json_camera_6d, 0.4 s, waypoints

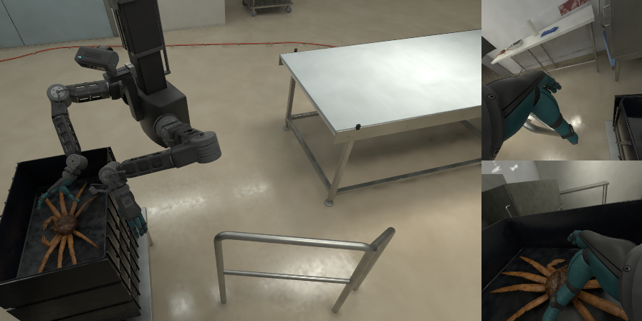R -848 217 1461, 17 98 1, -97 17 -20, 96, tips 15 -36 107, 21 130 107, 4 131 108, -13 131 104. L -427 249 1210, -10 72 69, -68 -55 48, 96, tips 15 12 123, 21 -106 124, 4 -106 125, -13 -107 122. Base. Camera 2171, 0 -70 -71
{"right": {"position": [-0.848, 0.217, 1.461], "rotation": [0.198, -0.022, -0.980, -0.965, 0.171, -0.198], "gripper": 0.096, "thumb": [0.015, -0.036, 0.107], "index": [0.021, 0.130, 0.107], "middle": [0.004, 0.131, 0.108], "ring": [-0.013, 0.131, 0.104]}, "left": {"position": [-0.427, 0.249, 1.210], "rotation": [-0.727, 0.420, -0.544, -0.680, -0.553, 0.481], "gripper": 0.096, "thumb": [0.015, 0.012, 0.123], "index": [0.021, -0.106, 0.124], "middle": [0.004, -0.106, 0.125], "ring": [-0.013, -0.107, 0.122]}, "base": [0.000, 0.000, 0.000]}

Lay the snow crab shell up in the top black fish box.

{"right": {"position": [-0.855, 0.135, 1.422], "rotation": [0.192, -0.009, -0.981, -0.965, 0.182, -0.191], "gripper": 0.096, "thumb": [0.015, -0.036, 0.106], "index": [0.022, 0.130, 0.107], "middle": [0.004, 0.131, 0.107], "ring": [-0.012, 0.132, 0.104]}, "left": {"position": [-0.427, 0.249, 1.210], "rotation": [-0.726, 0.421, -0.543, -0.680, -0.552, 0.482], "gripper": 0.096, "thumb": [0.015, 0.012, 0.123], "index": [0.021, -0.106, 0.124], "middle": [0.004, -0.106, 0.125], "ring": [-0.013, -0.107, 0.122]}, "base": [-0.001, 0.000, -0.001]}
